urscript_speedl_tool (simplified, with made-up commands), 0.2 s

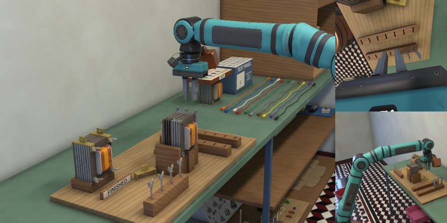R 65 452 1531, 0 100 -1, -86 0 51, 18. Base. Camera 653, -1 31 95, 100 3 0

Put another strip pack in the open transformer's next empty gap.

speedl(in_tool([-0.170, 0.048, 0.146, 0.00, 0.00, 0.00]), a=5)
rq_move(214)
set_base([0.000, 0.000, 0.00])
